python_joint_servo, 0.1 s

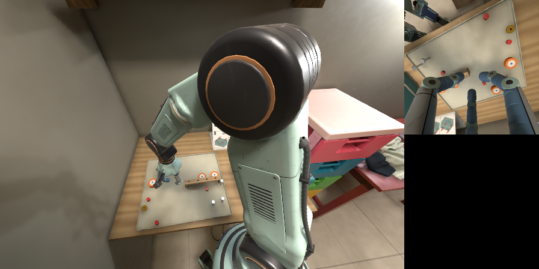R joints -13 10 125 -4 39 9, 355 80 196, -1 -1 -100, 99 12 -1, 33, tips 0 -25 147, 22 12 147, -21 13 146. Torso joints 282. Base. Camera 38 160 757, 58 -44 -69, -60 -80 0
arm.servo_j([-0.225, 0.168, 2.176, -0.062, 0.679, 0.152])
arm.gripper.move(0.033)
arm.move_thumb(0.000, -0.025, 0.147)
arm.move_index(0.022, 0.012, 0.147)
arm.move_middle(-0.021, 0.013, 0.146)
torso.move(0.282)
base.move(0.000, 0.000, 0.000)

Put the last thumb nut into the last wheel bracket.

arm.servo_j([-0.325, 0.270, 2.123, -0.069, 0.633, -0.051])
arm.move_thumb(0.000, -0.024, 0.146)
